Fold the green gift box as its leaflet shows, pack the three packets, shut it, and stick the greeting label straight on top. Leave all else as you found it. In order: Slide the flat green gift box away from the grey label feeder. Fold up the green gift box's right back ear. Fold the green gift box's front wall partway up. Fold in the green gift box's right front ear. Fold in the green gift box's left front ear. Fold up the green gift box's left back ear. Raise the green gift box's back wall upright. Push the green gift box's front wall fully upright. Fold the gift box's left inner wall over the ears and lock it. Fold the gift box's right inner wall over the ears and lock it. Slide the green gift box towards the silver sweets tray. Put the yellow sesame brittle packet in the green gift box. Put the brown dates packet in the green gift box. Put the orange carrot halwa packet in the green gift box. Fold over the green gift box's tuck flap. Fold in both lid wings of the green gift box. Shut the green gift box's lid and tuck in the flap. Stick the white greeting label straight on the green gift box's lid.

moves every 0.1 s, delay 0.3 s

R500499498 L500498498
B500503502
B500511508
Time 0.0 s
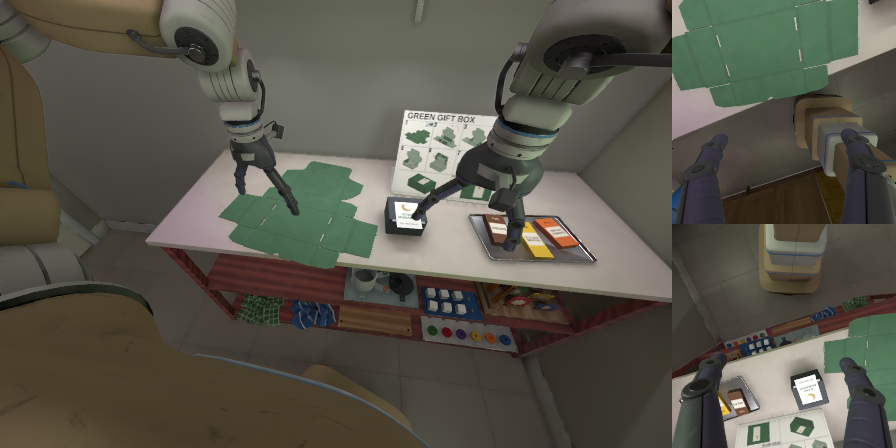C548 R551574313500600500411500545126t500426646i500574647e568497258 L459586344500600500589500454126t500575646i500426647e412503321 E527548

L500499499 B500522515
B500533523
B499544530
B499552535
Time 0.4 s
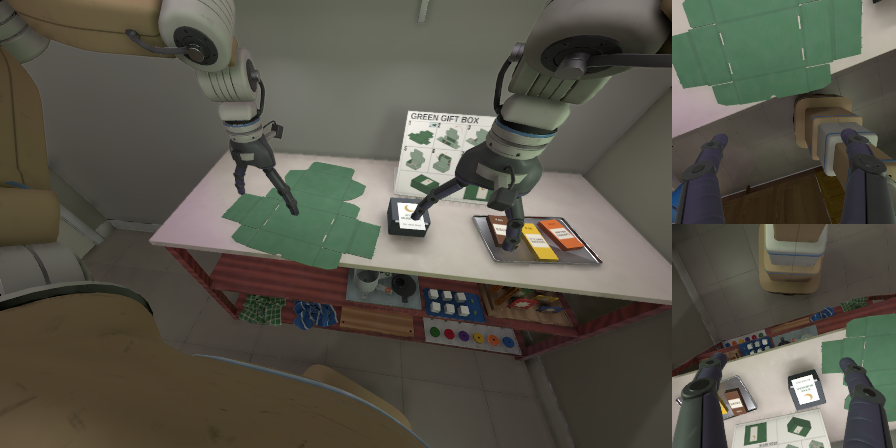C548 R550574314500600500411500545126t500426646i500574647e566497259 L459585345500600500589500454126t500575646i500426647e410503322 E527548

B499559540
B498562543
B498565545
B498565545
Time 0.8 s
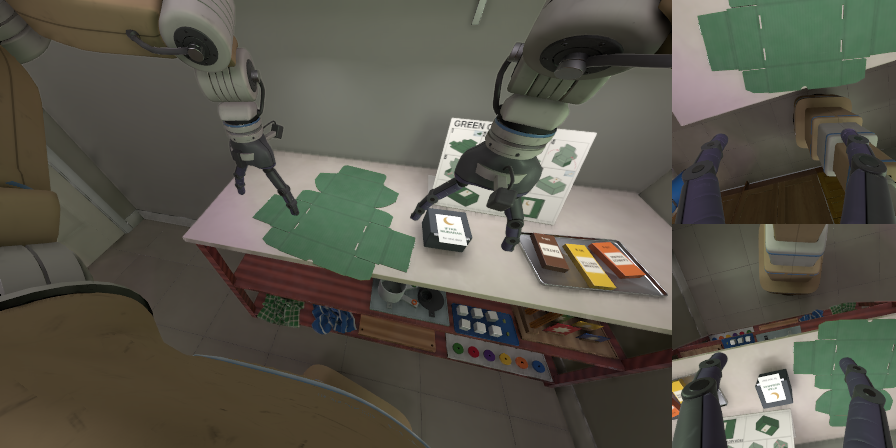C548 R550574313500600500411500545126t500426646i500574647e567497258 L459586344500600500589500454126t500575646i500426647e411503321 E527548

B498563543
R503499497 B498560542
B499554538
B499545531
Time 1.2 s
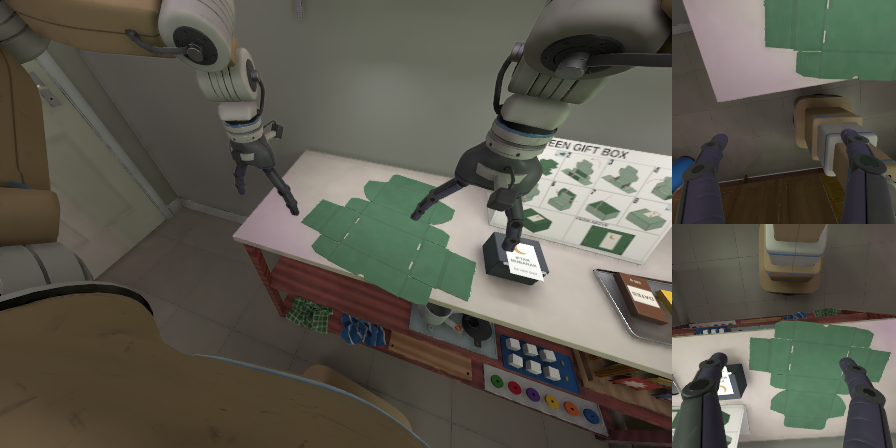C548 R551574313500600500411500545126t500426646i500574647e568497258 L459586344500600500589500454126t500575646i500426647e412503321 E527548

B499536524
B500526518
B500514510
hold
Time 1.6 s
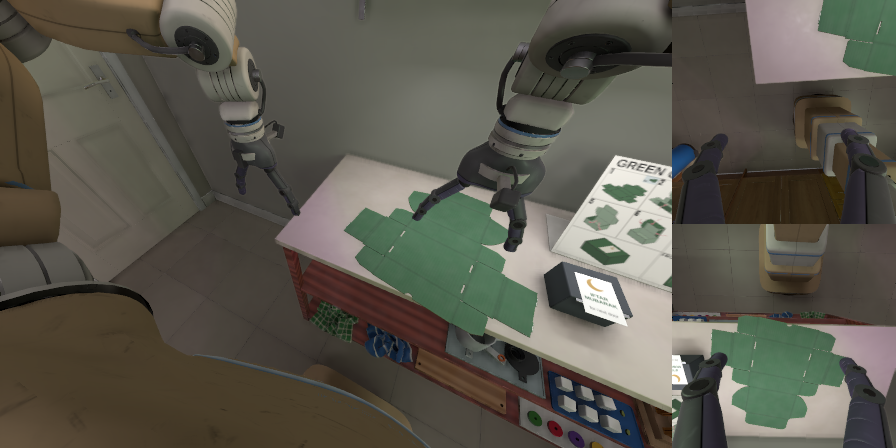C548 R552574313500600500411500545126t500426646i500574647e569497257 L460586344500600500589499454126t500575646i500426647e413503320 E527548

hold
hold
hold
hold
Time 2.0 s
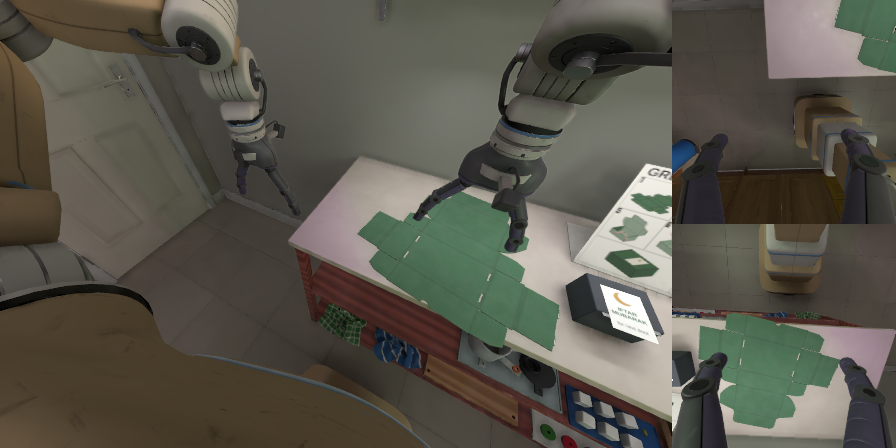C548 R551574313500600500411500545126t500426646i500574647e569497258 L460586344500600500589500454126t500575646i500426647e413503321 E527548

E492499
E468497
E437494
E412491
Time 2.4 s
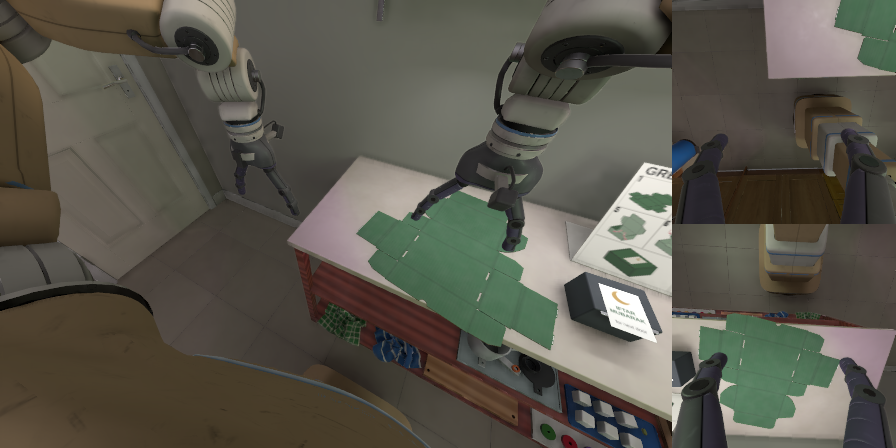C548 R550574314500600500411500545126t500426646i500574647e568497259 L459586344500600500589500455126t500575646i500426647e412503321 E527548

R501499498 E405490
E421492
hold
hold
